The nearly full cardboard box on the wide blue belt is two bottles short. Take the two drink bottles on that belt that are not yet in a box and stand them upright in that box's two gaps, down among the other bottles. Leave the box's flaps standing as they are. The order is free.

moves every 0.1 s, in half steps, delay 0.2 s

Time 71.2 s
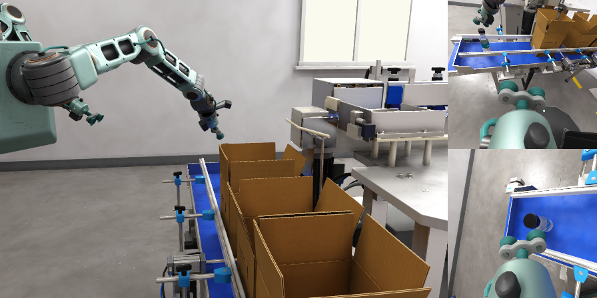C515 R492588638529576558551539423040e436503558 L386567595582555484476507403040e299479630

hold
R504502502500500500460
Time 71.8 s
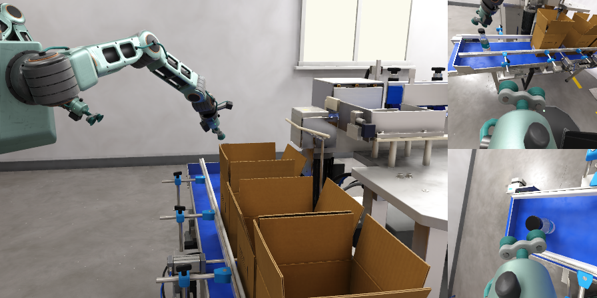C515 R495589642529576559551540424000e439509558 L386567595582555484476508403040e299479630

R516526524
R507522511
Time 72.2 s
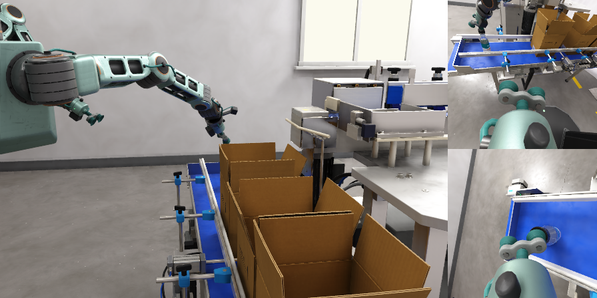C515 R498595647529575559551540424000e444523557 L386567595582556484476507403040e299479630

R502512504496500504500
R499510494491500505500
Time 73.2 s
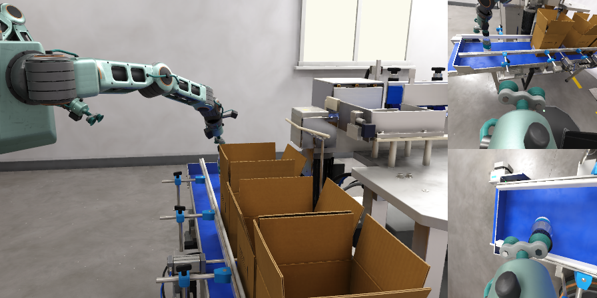C515 R495600642520588542547529416000e446529555 L386567595582555484476507403040e299479630

hold
hold
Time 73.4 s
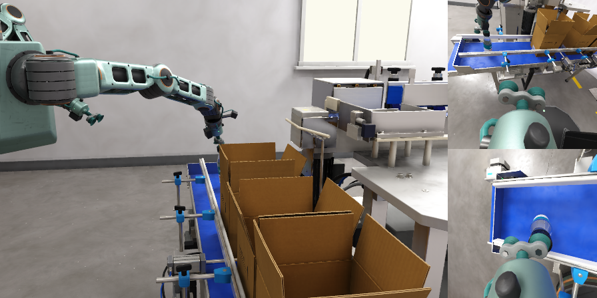C515 R495600642520589541546528416000e446529555 L386567595582555484476507403040e299479630

R500486498504500502500
R498468496502500504500
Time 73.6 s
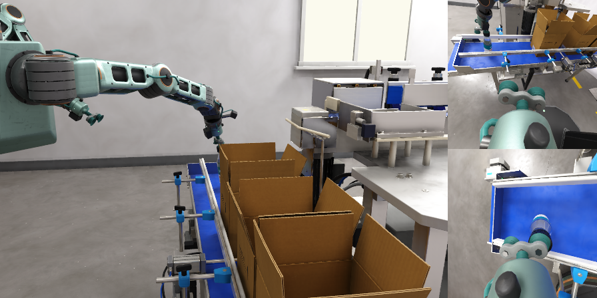C515 R494600641520589540546528416000e446529555 L386567595582555484476507403040e299479630

R497438492504502504500
R493416487506506505500
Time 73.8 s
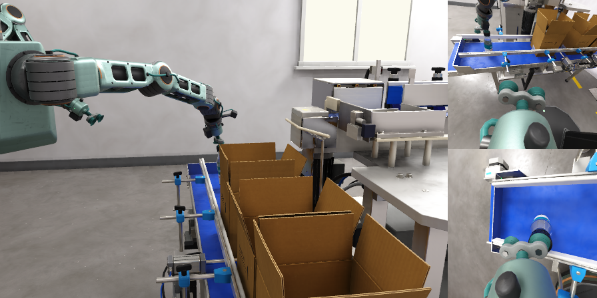C515 R494597641520590539546527415000e446525555 L386567595582556484476507403040e299479630

R489400483506508503500
R490396479506508503500
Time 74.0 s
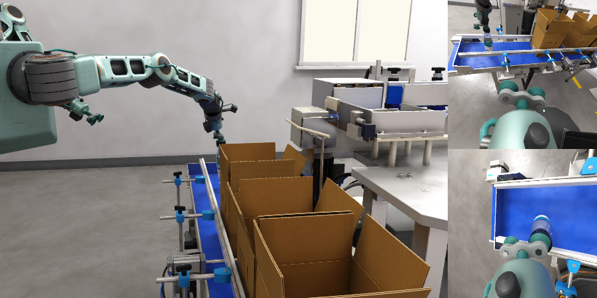C515 R494589639520590539544527414000e444515556 L386567595582556484476507403040e299479630

R495396471506510503500e479390484
R501398464506510505500e484396474
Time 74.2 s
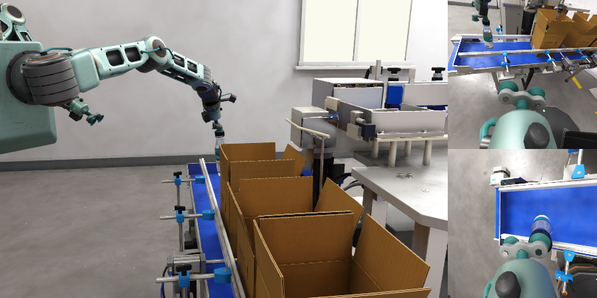C515 R492578637521590538541528413000e440503556 L386567595582555484476507403040e299479630

R504400454506510505500e485402469
R511404445506512503500e485408467
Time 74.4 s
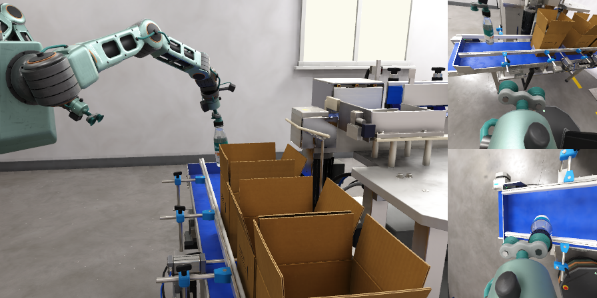C515 R492568633521590537537528411000e438492554 L386567595582555484476507403040e299479630

R514412435504512502500e488412459
R518416431504512504500e490420455
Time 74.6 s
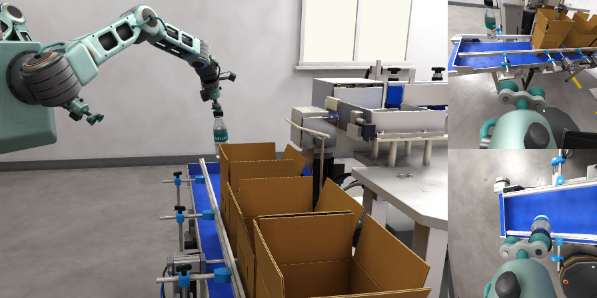C515 R493558627522591536533528410000e436483550 L386567595582555484476507403040e299479630

R521422428504512504500e492428453
R523422426504510502500
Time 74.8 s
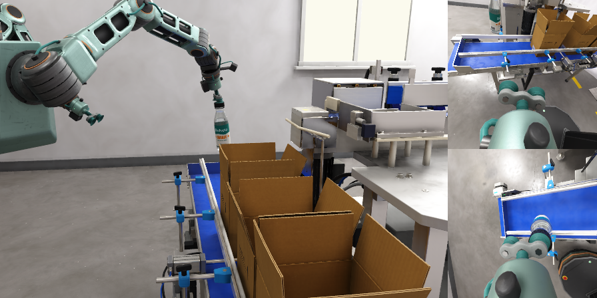C515 R496547618523591534527528408000e435474546 L386567595582555484476507403040e299479630

R523422426504510502500
R521424426504512502500
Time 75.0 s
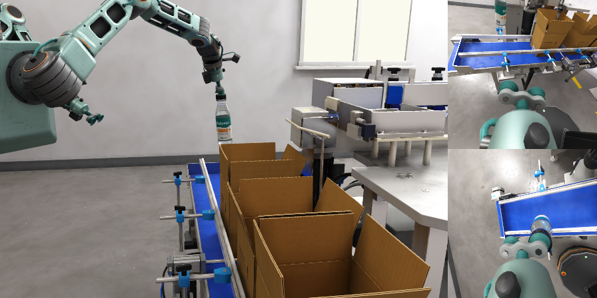C515 R497541612524591533524527407000e433467541 L386567595582555484476507403040e299479630

R521430422504514502500
R524438414504514502500
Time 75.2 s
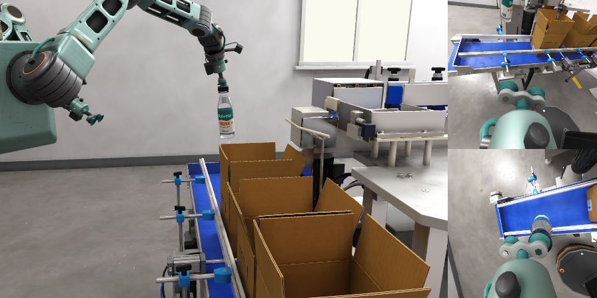C515 R500533604524592531520527406000e432461536 L386567595582555484476507403040e299479630

R528448408504514502500
R529458404504514502500
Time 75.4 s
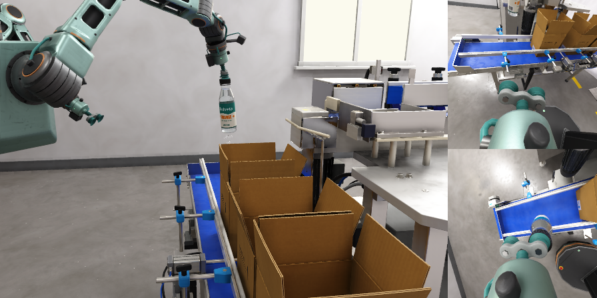C515 R502526595525592529515526405000e431456531 L386567595582555484476507403040e299479630

R529468402504516502500
R529478400504518502500
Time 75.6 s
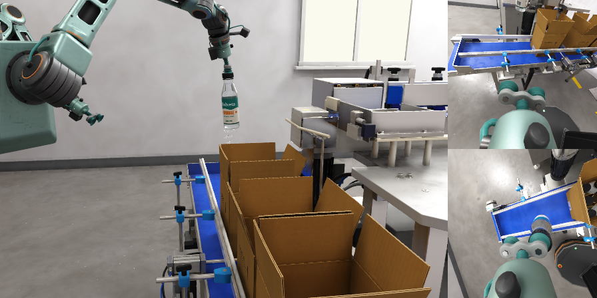C515 R505522584526593527509526404000e430452526 L386567595582555484476507403040e299479630

R529488396504518502500
R529496396504516500500
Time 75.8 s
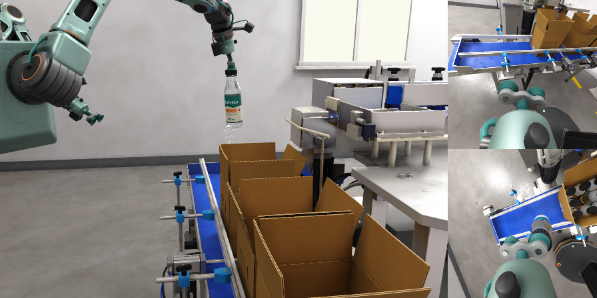C515 R508520574526593525502525403000e430449521 L386567595582555484476507403040e299479630

R529498396502516500500
R529496396502518500500
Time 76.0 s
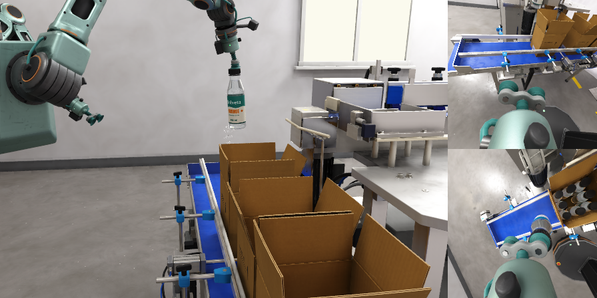C515 R511520563527593523496525403000e430447517 L386567595582555484476507403040e299479630

R530496394504518498500
R529498396504516498500
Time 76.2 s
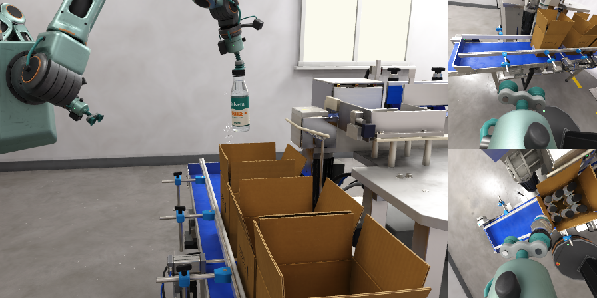C515 R514519551528594520490524403000e430445514 L386567595582555484476507403040e299479630

R527498406504516498500e512488457
R523498418504514498500e512488461
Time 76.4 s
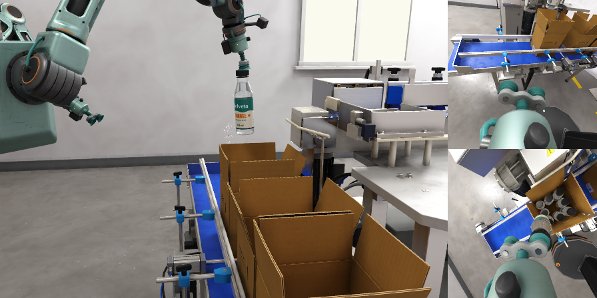C515 R518519538529594518483524404000e431444510 L386567595582555484476507403040e299479630

R518498437504510498500e508492473
R512498459504506498500e504494480
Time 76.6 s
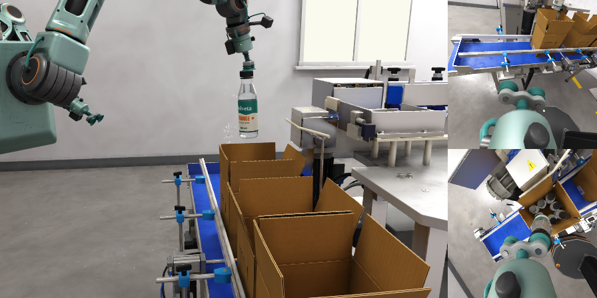C515 R521519529529594516478523405000e433443506 L386567595582556484476508403040e299479630

R506498480504504496500e501496486
Re499496490
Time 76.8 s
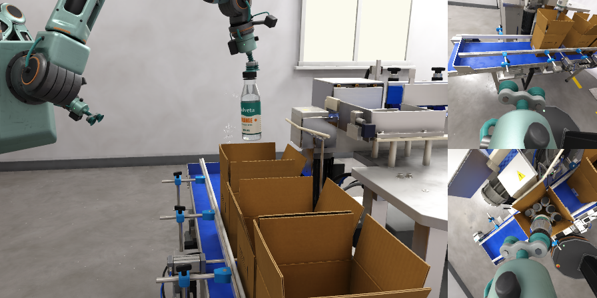C515 R522520526529594516476523406000e433442505 L386567595582556484476508403040e299479630

hold
R500496500506500497500
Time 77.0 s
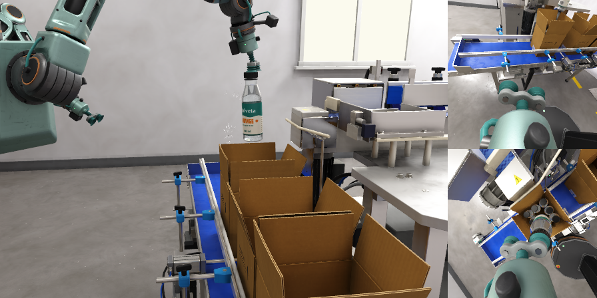C515 R522520526530594515476523406000e433442505 L386567595582555484476507403040e299479630

R500500500508500497500
R508522501512500497500
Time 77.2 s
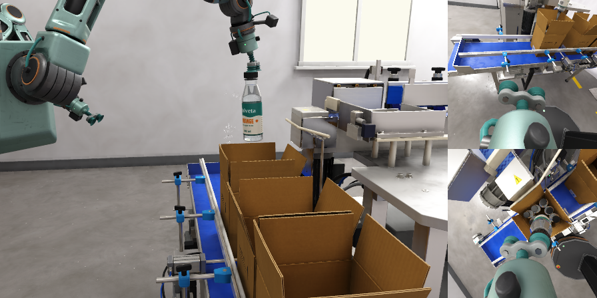C515 R522519526530594515476523406000e433442505 L386567595582555484476507403040e299479630

R516548503512498497500
R518570506508498501500
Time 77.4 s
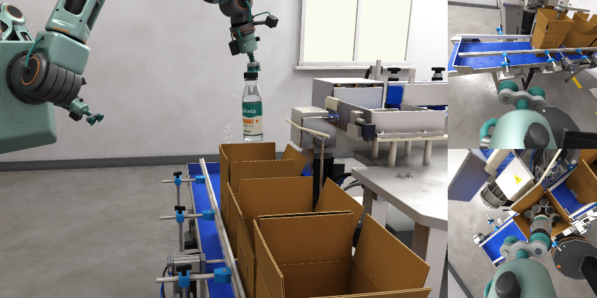C515 R522521526530594517476525406000e435443504 L386567595582555484476508403040e299479630

R515584507504500504500
R511586507502500504500
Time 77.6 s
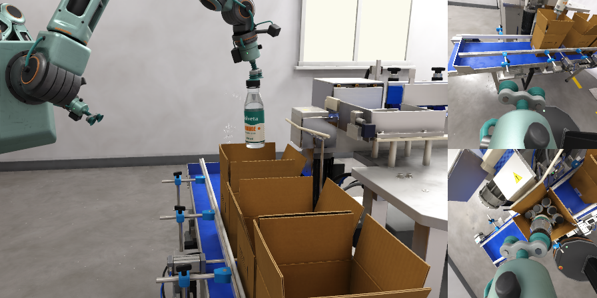C515 R525532527528594518476525406000e440445505 L386567595582556484476508403040e299479630

R507580507502500502500
R504570504
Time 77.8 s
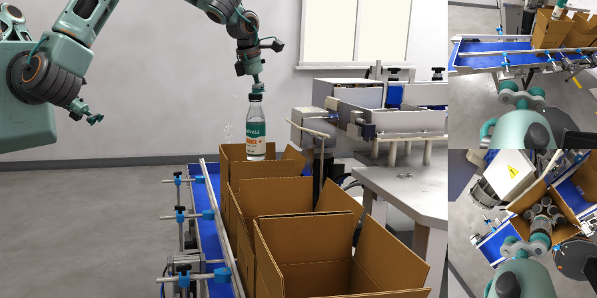C515 R526541527526595517476523406000e445449508 L386567595582556484476507403040e299479630

R502560500
R500554498
